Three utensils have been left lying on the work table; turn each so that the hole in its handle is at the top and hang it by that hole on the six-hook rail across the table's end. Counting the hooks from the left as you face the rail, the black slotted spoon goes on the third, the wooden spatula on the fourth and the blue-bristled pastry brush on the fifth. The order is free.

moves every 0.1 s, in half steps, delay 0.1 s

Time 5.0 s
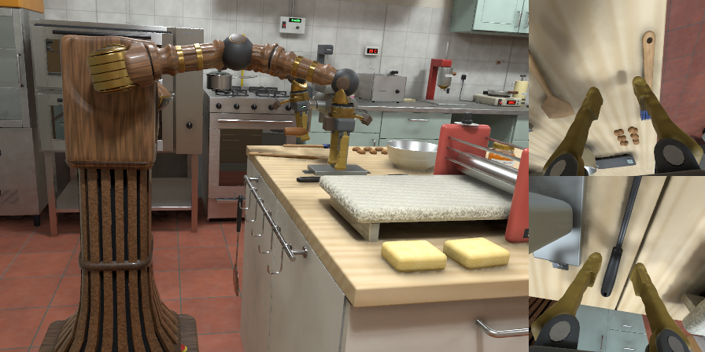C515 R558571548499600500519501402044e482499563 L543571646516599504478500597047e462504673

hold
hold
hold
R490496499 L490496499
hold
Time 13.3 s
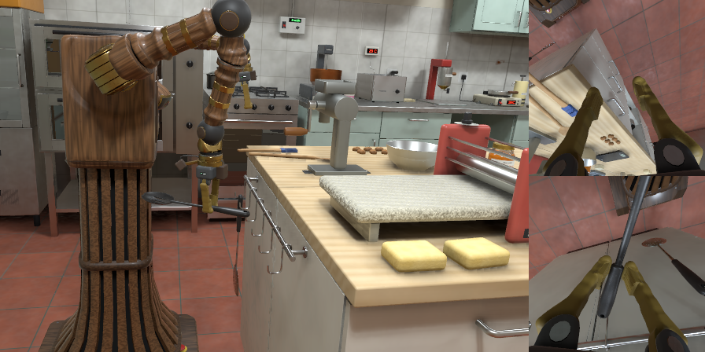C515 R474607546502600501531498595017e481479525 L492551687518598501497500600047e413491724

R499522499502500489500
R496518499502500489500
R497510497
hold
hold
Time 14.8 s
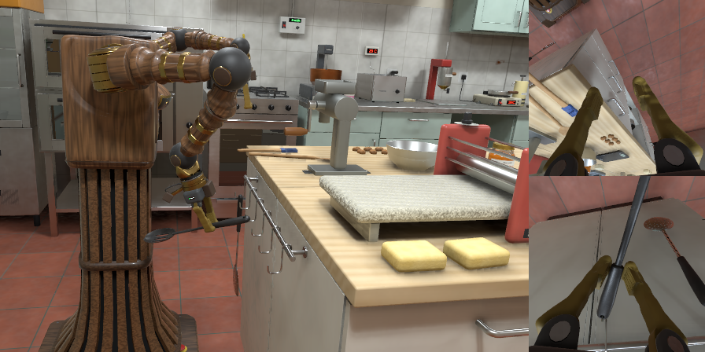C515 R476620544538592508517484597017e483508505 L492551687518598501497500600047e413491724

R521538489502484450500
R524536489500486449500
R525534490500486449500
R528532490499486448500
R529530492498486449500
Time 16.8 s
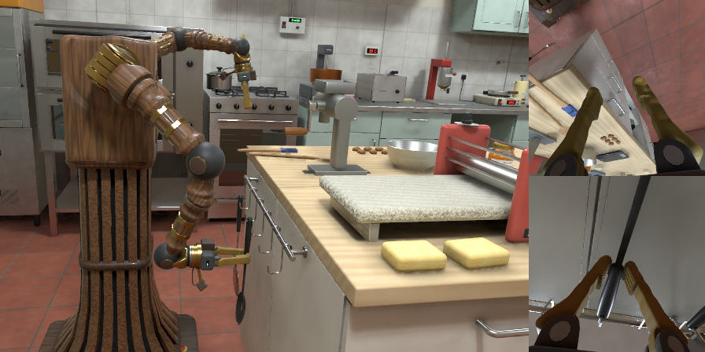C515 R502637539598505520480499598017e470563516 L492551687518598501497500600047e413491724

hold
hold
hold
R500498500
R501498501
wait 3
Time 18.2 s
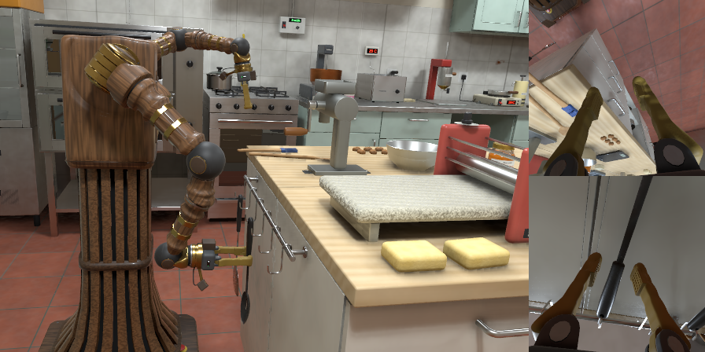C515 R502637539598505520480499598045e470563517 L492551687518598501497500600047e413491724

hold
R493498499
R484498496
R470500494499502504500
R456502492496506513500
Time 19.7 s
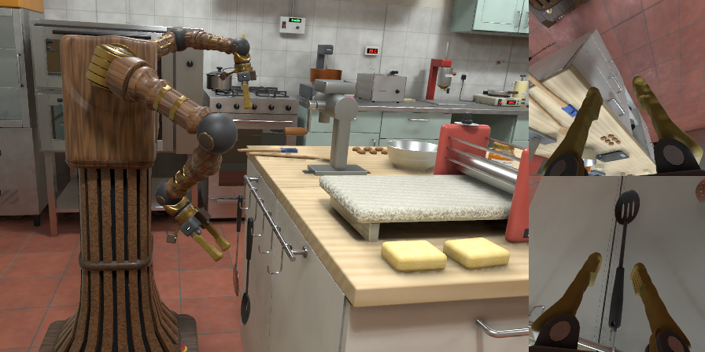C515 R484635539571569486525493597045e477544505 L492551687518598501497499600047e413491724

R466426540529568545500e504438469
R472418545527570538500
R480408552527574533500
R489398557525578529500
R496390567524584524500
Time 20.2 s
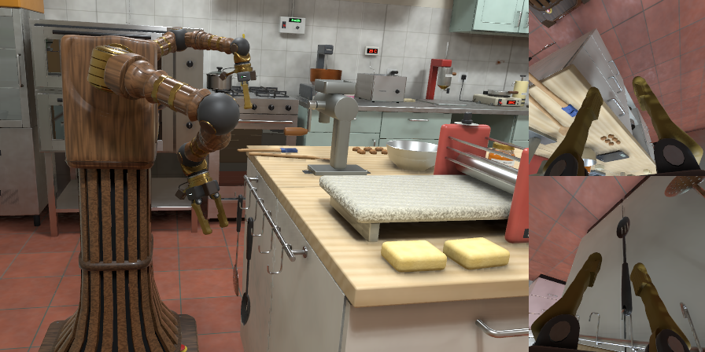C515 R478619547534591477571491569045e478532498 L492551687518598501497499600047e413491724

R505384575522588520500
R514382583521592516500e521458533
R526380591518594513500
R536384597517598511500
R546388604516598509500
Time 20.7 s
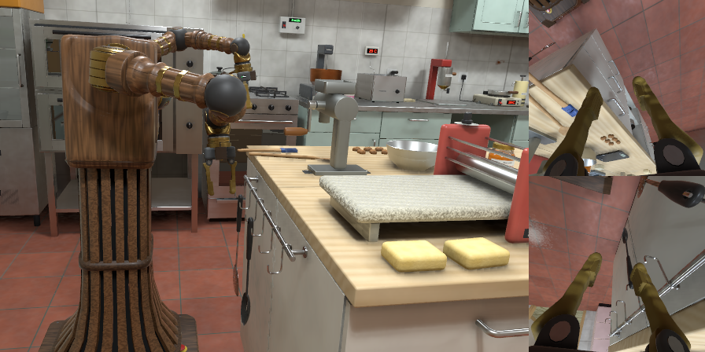C515 R480599561511597478597494521045e481522501 L492551687518598501497499600047e413491724

R556396608516600506500
R566404612513598504500
R575418614513598501500e524486587
R583428616513598498500
R592444616513598495500
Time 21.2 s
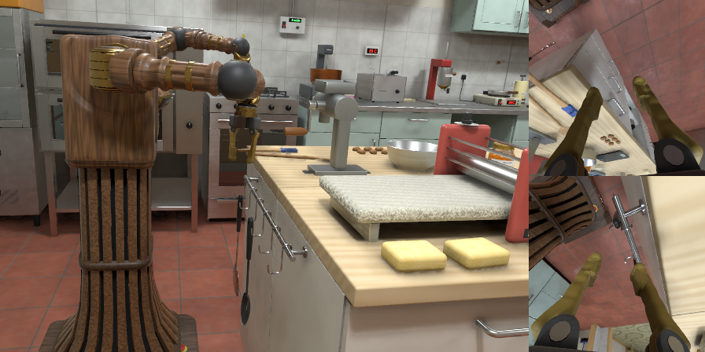C515 R492579582494599486590499456045e487514514 L492551687518598501497499600047e413491724

R600456616512596492500
R604470614511594488500
R606482610509588484500
R594492593506576484500
R574498570504560484500
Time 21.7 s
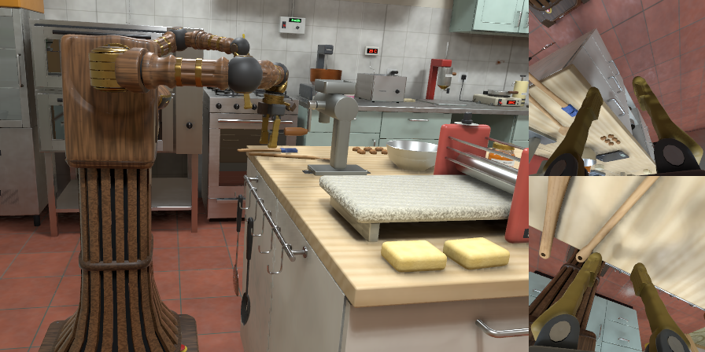C515 R514570607494600499539501408045e489511533 L492551687518598501497499600047e413490724

R549500544502540489500
R526502521
hold
hold
R499500499
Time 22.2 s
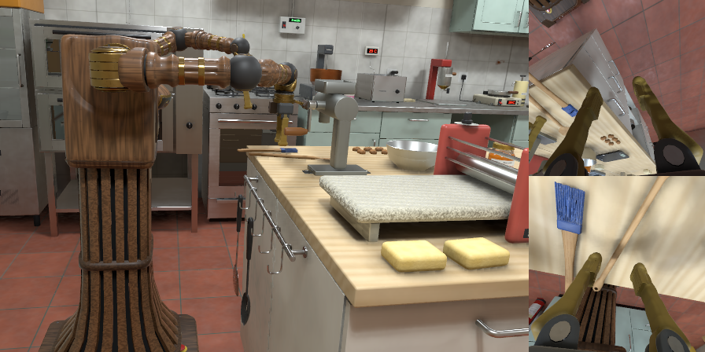C515 R523570614499600501518501402045e489511544 L492551687518598501497499600047e413491724

hold
hold
R497508500
R497520500
R499538501
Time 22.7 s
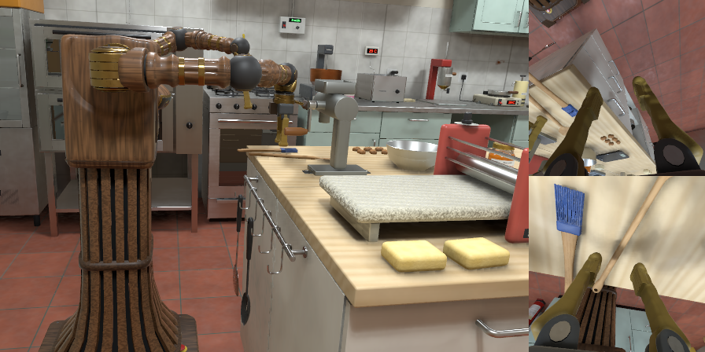C515 R523571615500600501518501402045e489511544 L492551687518598501497500600047e413491724

R500552500500498500500
R499554499
R496546499
R496532499
R496518499499500499460
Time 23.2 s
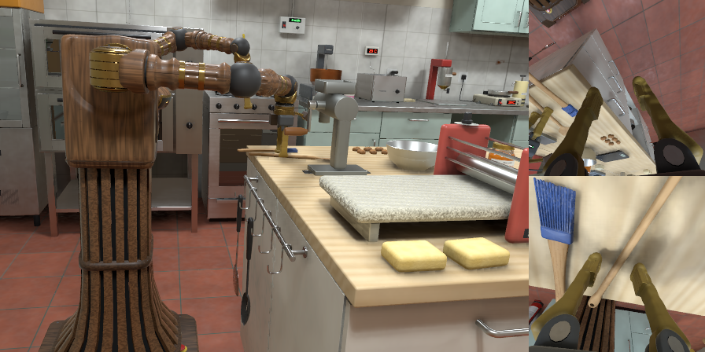C515 R524580615499600501519501402045e489515546 L492551687518598501497500600047e413491724

R496508499500500500460
R494504500501500499460
R493504502503500500471
hold
R494500497500500500500
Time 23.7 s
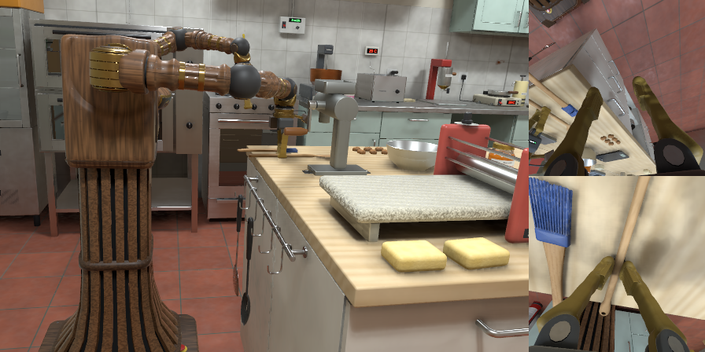C515 R524582615500600501519501402010e489517546 L492551687518598501497500600047e413491724

hold
R496494499
R494484497
R491464495500496500500
R488444489500490500500
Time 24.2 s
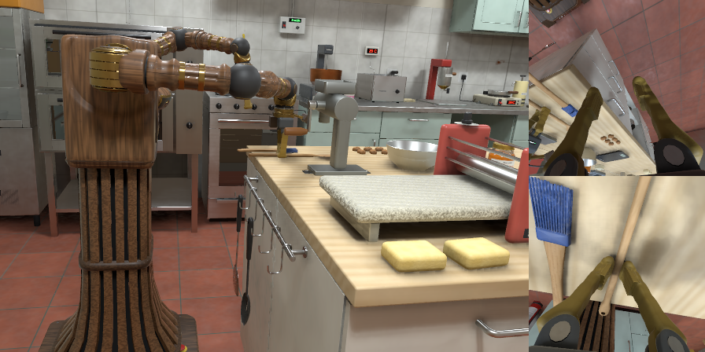C515 R523581615500600501519501402010e489516546 L492551687518598501497500600047e413491724

R473436473501472499500
R454440455501452499500e503484452
R433454431503430497500e503492419
R418470412504414498500e500504400
R407486394506406497500 Le528508490
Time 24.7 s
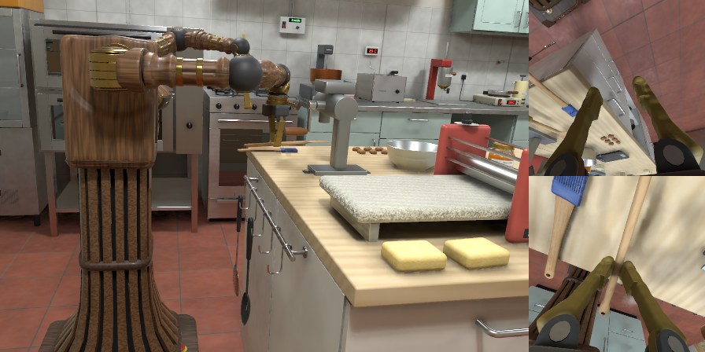C515 R517571608501600502545501411010e489511536 L492551687517598501497500600047e413491724

R404498383507400498500
R405514373507400498500
R407522367508398500500
R411534360508398500500
R415542355507398501500
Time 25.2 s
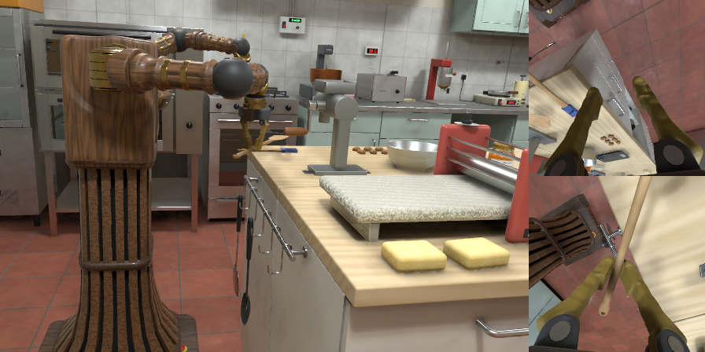C515 R499572584500600509591503458010e484513508 L492551687517598501497500600047e413492724

R424550352504398501500
R429556352501398501500
R439560350500398500500
R445566350499398499500
R453570349496398496500
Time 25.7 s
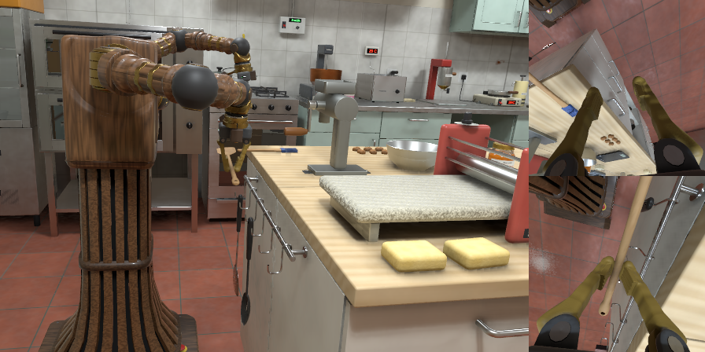C515 R486582556494599510597503525010e468517480 L492551687517598501497500600047e413492724

R460572350493398493500
R469574353494400489500
R475574358494402486500
R481568372495410485500
R485558392495424485500
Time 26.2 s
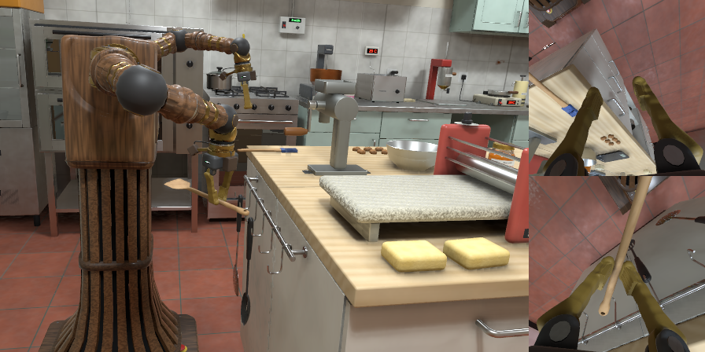C515 R480597528496600503559500580010e445518463 L492551687517598501497500600047e413492724

R491540424497446489500
R492524455498466493500
R496510478
hold
hold
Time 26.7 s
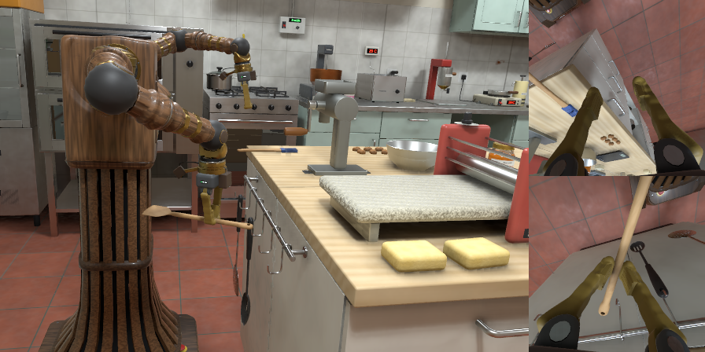C515 R479603515502600501532498595010e433518458 L492551687517598501497500600047e413492724

hold
hold
R502498515500500503500
R506498529
R509500538
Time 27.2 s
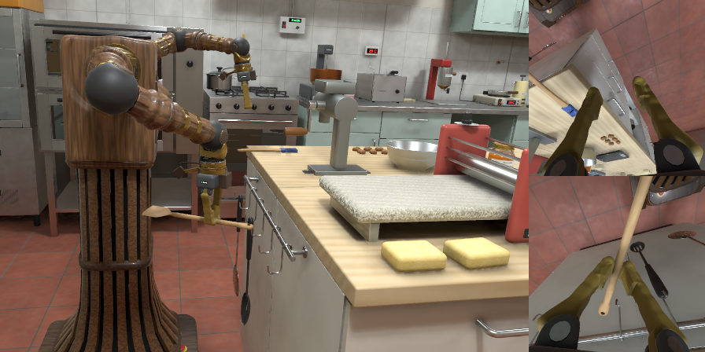C515 R479603516502600501532498595010e433518458 L492551687518598501497499600047e413492724

R507502534
R504506522
R501506511
R499508504
R497510500
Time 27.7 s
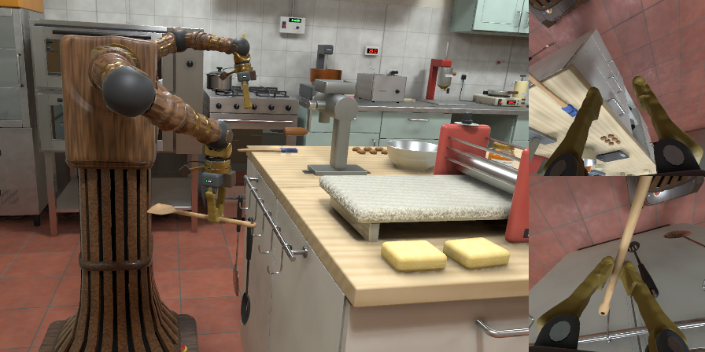C515 R481604521501600501532499595010e440519461 L492551687518598501497500600047e413492724

R496512499
R496514499
R497514500501500499500e523514513
R497516500501500496500
R500520500502500491500
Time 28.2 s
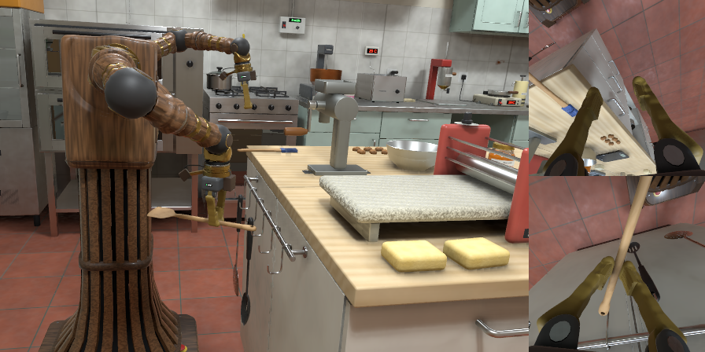C515 R481607522501600502532498595010e441520461 L492551687518598501497500600047e413491724

R500522500504500487500
R500516500502500489500
hold
hold
hold
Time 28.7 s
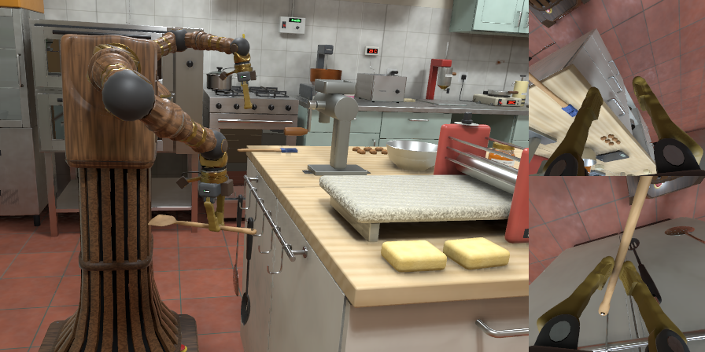C515 R481610522507600503531495595010e440521461 L492551687518598501497500600047e413491724

hold
hold
hold
R496500499
hold
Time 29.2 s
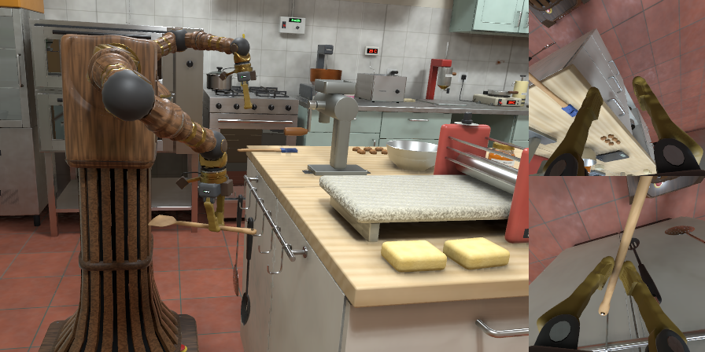C515 R481610522507600503531495595010e440521461 L492551687518598501497500600047e413491724

hold
R497512494501496487500
R498526490504490474500
R499536489504486463500
R501538487506484457500
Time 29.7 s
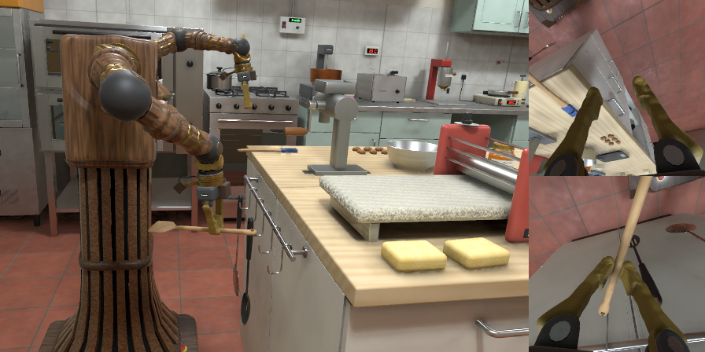C515 R481612521512599504529493595010e438521460 L492551687518598501497500600047e413491724

R505538488505484453500
R507536490505484453500
R509536490503484452500
R512536490502482450500
R517536491502484450500
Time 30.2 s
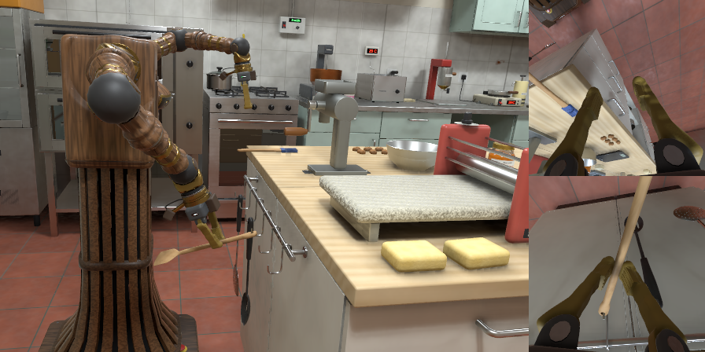C515 R483620519544589509514483597010e434522459 L492551687518598501497500600047e413491724

R518536492499484450500
R522534493499484450500
R525532493498486449500
R528530493498486449500
R529528494498486449500
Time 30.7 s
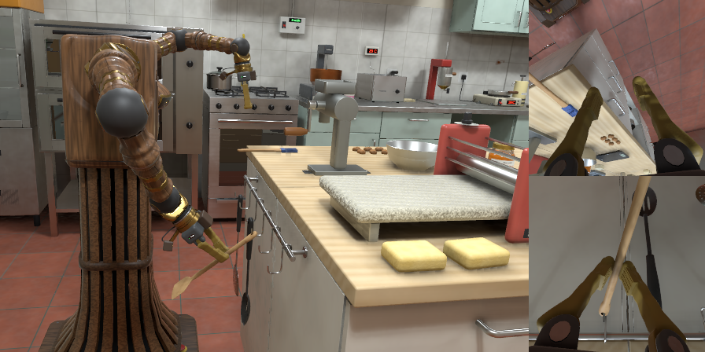C515 R488627517567573514500482598010e437529461 L492551687518598501497500600047e413491724

R532524494496488448500
R534522496495490449500e529576540
R537520495495492449500
R537516495495492449500
R539512495493494451500
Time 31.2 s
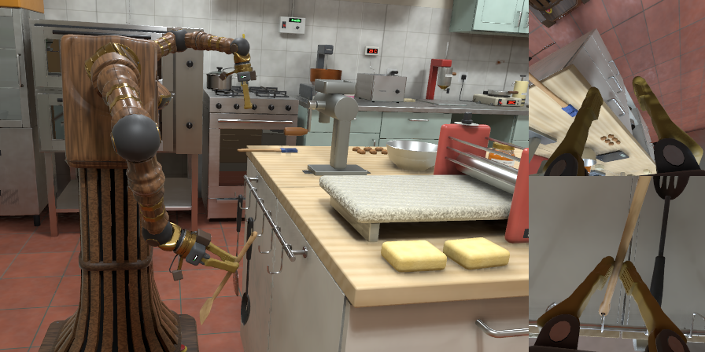C515 R496633515588543518485488598010e442542467 L492551687518598501497500600047e413491724

R541510497493496451500
R541508497494496454500
R538506497494498459500
R533502500496500466500
R524500503499500475500
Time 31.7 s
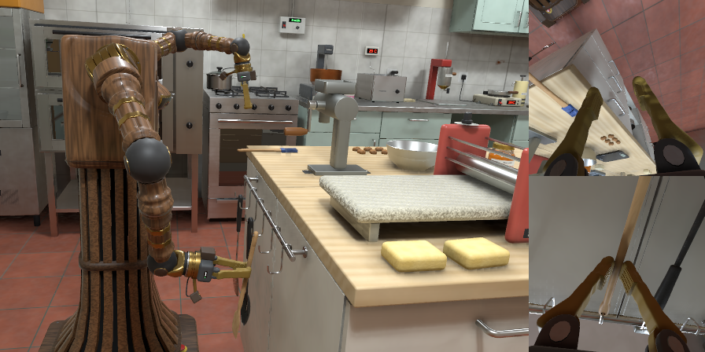C515 R504635514597514520480498598010e445555476 L492551687518598501497500600047e413491724

R516500504
hold
hold
hold
hold
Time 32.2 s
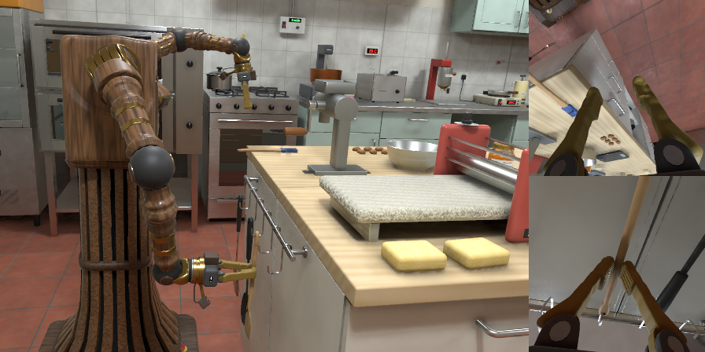C515 R507635515598506520480499598010e446560480 L492551687518598501497500600047e413491724

R497498500500500500534
hold
hold
hold
hold
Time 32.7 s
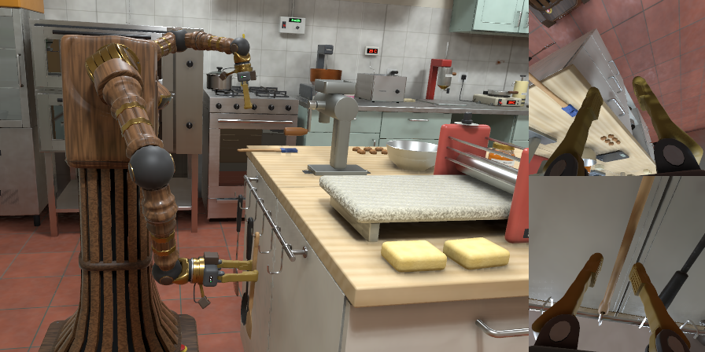C515 R507635515598506520480499598044e446560480 L492551687518598501497500600047e413491724

hold
hold
R489498498
R476500497
R456504501499502510500
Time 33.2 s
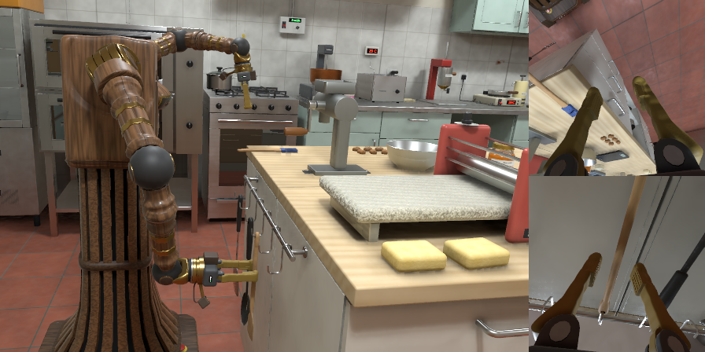C515 R506635515598506520480499598044e446560480 L492551687518598501497500600047e413491724

R439510507495508523500
R429514522494514543500e490472472
R424518536494520560514
R424512550498526571500
R426506560502530575500
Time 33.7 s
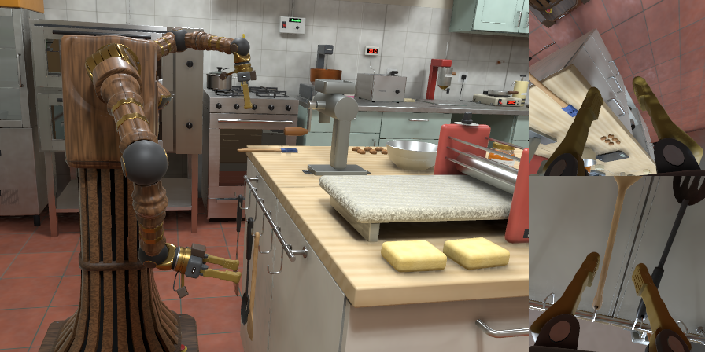C515 R496637517596524513487499599050e444556476 L492551687518598501497499600047e413491724

R431494567508532572500
R437482570512534567500
R443470575517538561500
R449458580518544557500
R453442587522550553500e546510539
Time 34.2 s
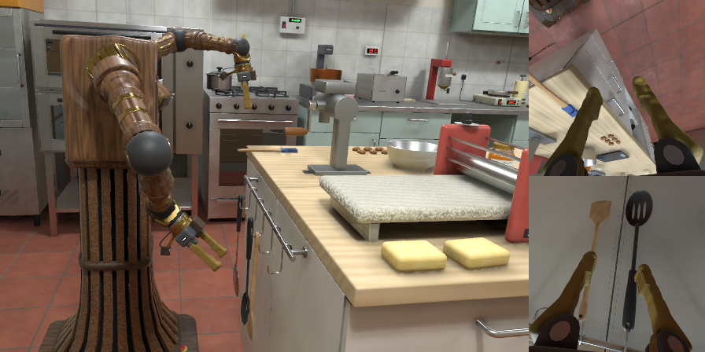C515 R483635531572569494515492599058e446551474 L492551687518598501497499600047e413491724

R459428593525556547500e552518550
R466412599527562541500e558522564
R475402605529568534500e565528578
R485396605525570526500e568530592
R492396601524570519500
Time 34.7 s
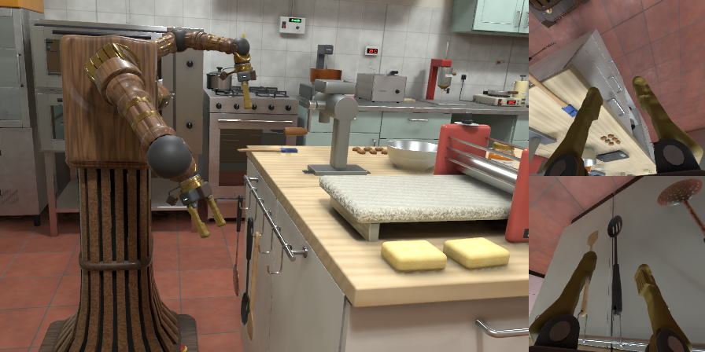C515 R476620550544588486555485582058e455554482 L492551687518598501497499600047e413491724

R502396596520568513500e577510608
R509398594517568511500e590482615
R517394597516572506500e602450623
R525390601514576505500e605420628
R532386608513582504500e601396630
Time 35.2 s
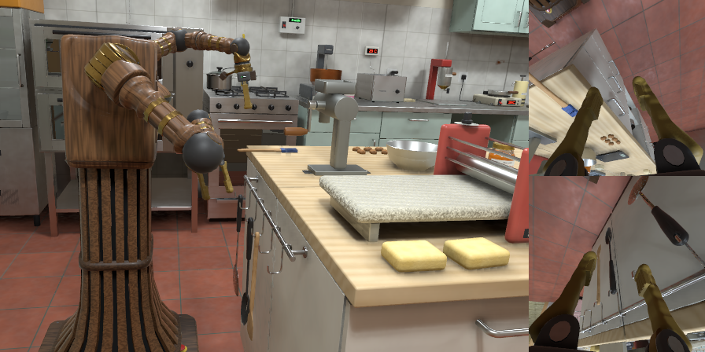C515 R478600569529594481588482545058e470555503 L492551687518598501497499600047e413491724

R539386611513586504500e588376626
R546388615513590504500e571362624
R554392619513594504500e554352616
R562400622514596502500e535352610
R571410624517598502500e519356610
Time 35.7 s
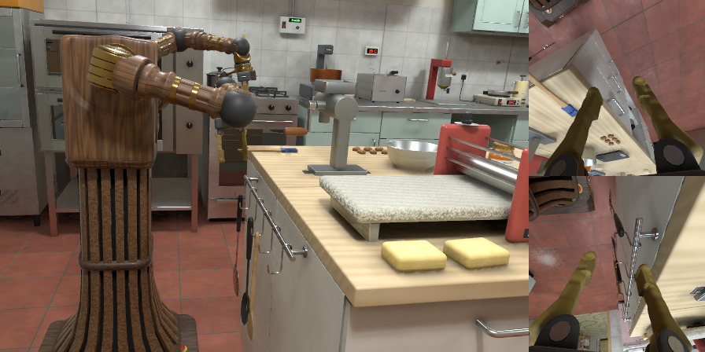C515 R488579591514596476598483487058e487532527 L492551687518598501497499600047e413491724

R581424625520600502500e502376607 Le526500489
R591440626523602499500
R601458624527602494500
R606480621531600490500
R609502615530594484500
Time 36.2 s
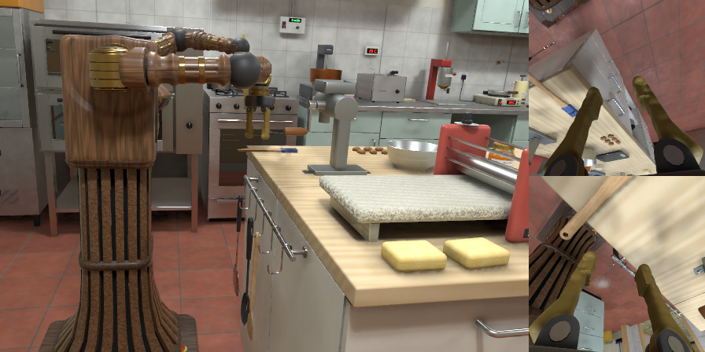C515 R505566616499599485566489426058e488509548 L492551687518598501497499600047e413491724

R605520604530586482500
R587528579525570482500
R565526554519550482500
R537520528512530487500
hold
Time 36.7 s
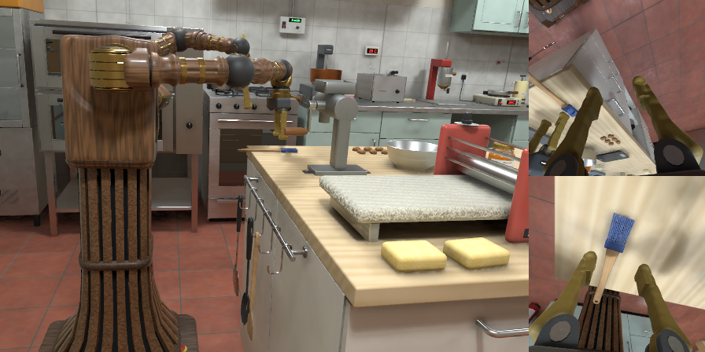C515 R523569635505600501521499402058e483511565 L492551687518598501497499600047e413491724

R503508500
hold
hold
hold
hold
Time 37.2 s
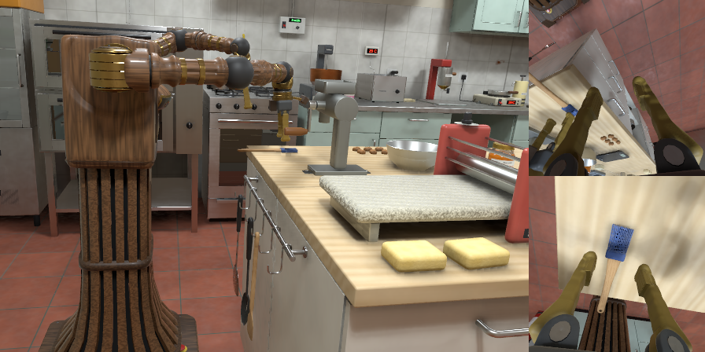C515 R525570636508600502517501402058e483512566 L492551687518598501497500600047e413491724

hold
R494508497
R496520499
R497538500
R499550501
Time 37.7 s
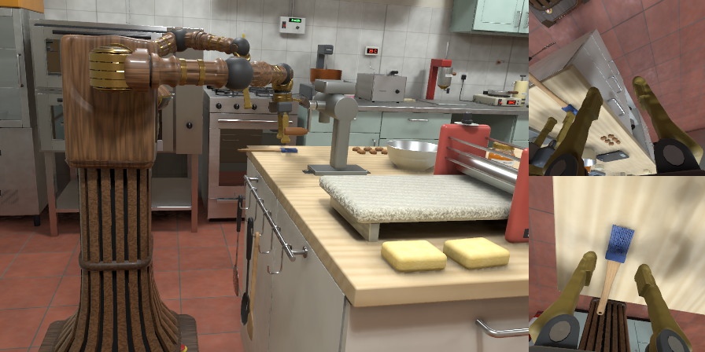C515 R525572636508600502517501402058e483513567 L492551687518598501497500600047e413491724

R497552500
R494544497
R493530496
R493518496500500500460
R494508495500500500460
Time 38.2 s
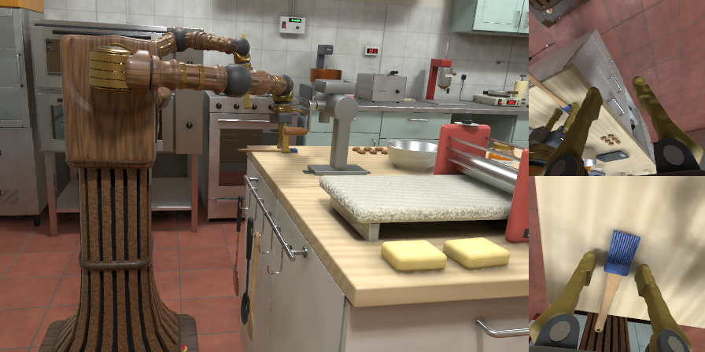C515 R526581637508600502517501402058e482518569 L492551687518598501497500600047e413491724

R493504496501500499460
R490502499501500499460
R490502499501500499490
R490502499500500500490
R490502499500500500490
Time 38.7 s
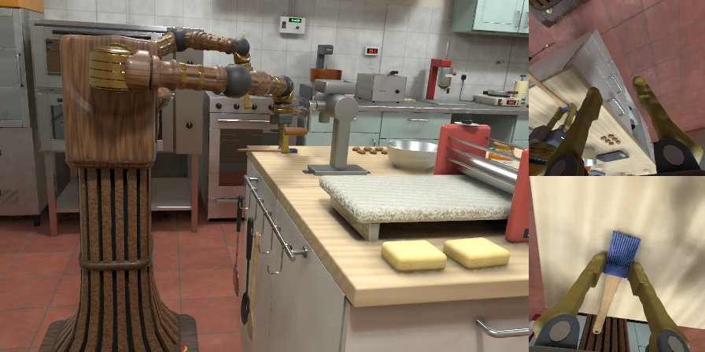C515 R527581636508600502517500402035e482518569 L492551687518598501497499600047e413491724

R490496499
R491486498
R488466492501496501500
R485444481502490504500
R470434456501476511500
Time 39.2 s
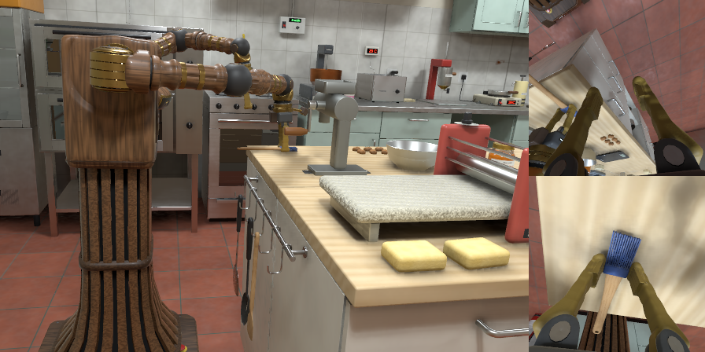C515 R526579636508600502518500402035e482517569 L492551687517598501497500600047e413491724

R454434431501458520500
R440444399498440526500
R428456375497426527500
R423468359497418524500
R419482351497414519500
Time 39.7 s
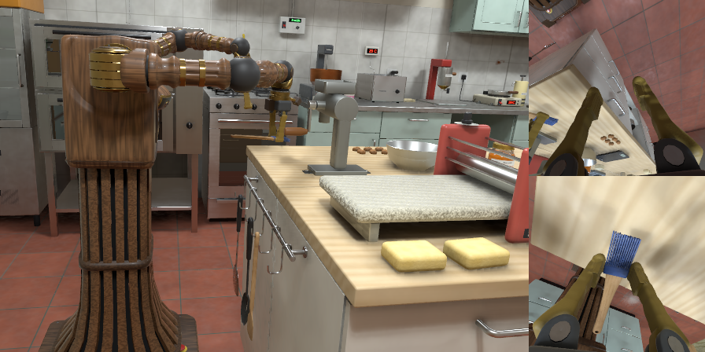C515 R517568620495600502550505413035e488512551 L492551687517598501497500600047e413491724

R422494348499414513500e505518370
R423506346502414507500e494526367
R426520346506416503500
R428530348510416498500
R431538348514418497500
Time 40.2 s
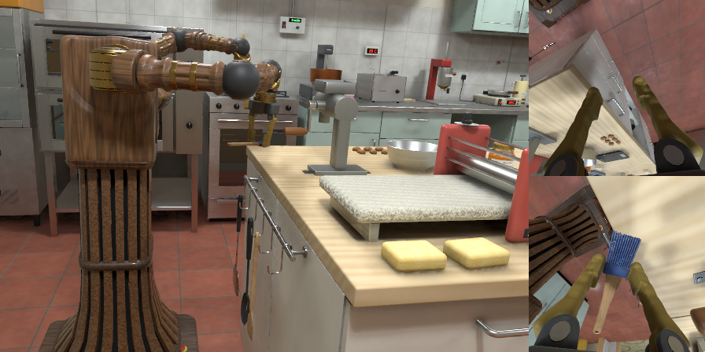C515 R503569591490599499589508454035e488514521 L492551687517598501497500600047e413492724

R433546350515420495500
R436552353517424496500
R439556353518426498500
R442560353518428498500e395530366
R444560354518428498500e384524375
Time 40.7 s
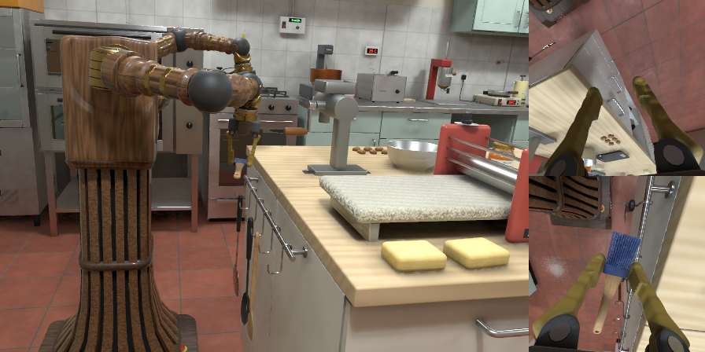C515 R491578562492599506600507507035e474519489 L492551687517598501497500600047e413492724

R445562353515428498500
R448562352513430498500
R451562352508430497500
R452562351504432496500
R453560349500430492500
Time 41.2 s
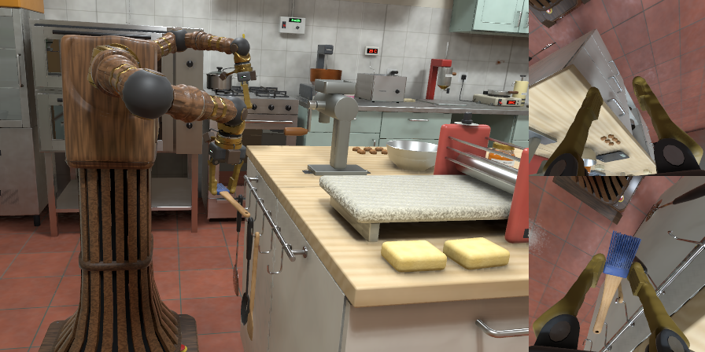C515 R482591534489599512585503552035e448520465 L492551687517598501497500600047e413491724

R456556349497432489500
R461548362497438486500
R466540383495448487500
R475526418495462490500
R483516450497476494500
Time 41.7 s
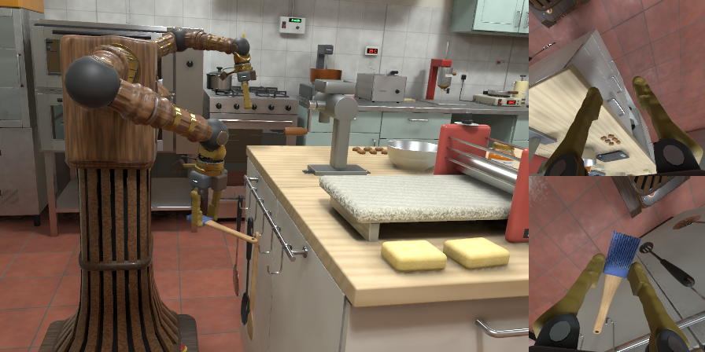C515 R474601507493599507557498582035e425516456 L492551687517598501497500600047e413491724

hold
R494502489
hold
hold
hold
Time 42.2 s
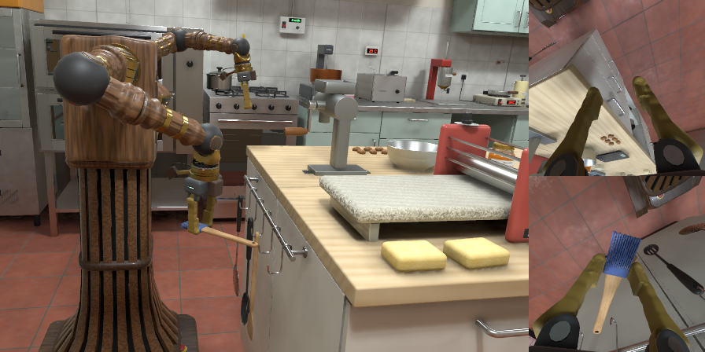C515 R473603502494600505550498586035e421514455 L492551687518598501497500600047e413491724

R506498514
R514498529
R519498536
R516500533
R510504522
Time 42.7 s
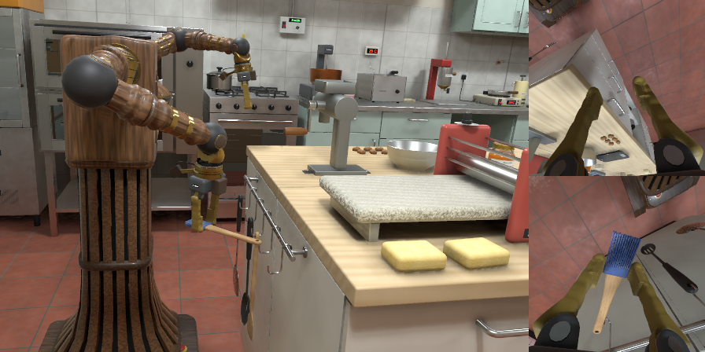C515 R475603506494600505551498586035e424515456 L492551687518598501497500600047e413491724

R503506511
R500510503
R497510500
R496512499
R496512499
